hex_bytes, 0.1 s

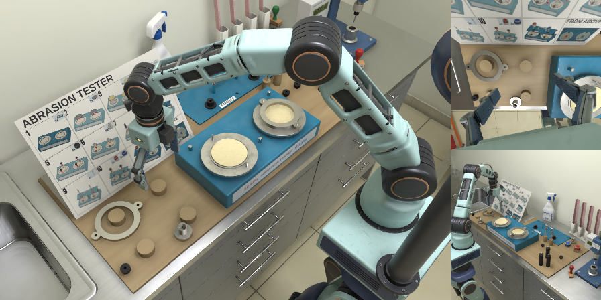R -157 861 668, 1 100 0, 50 -1 86, 128. Base. Camera 1002, 1 76 65, 100 -1 0

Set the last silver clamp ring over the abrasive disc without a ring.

8926F9822801806752121800800800
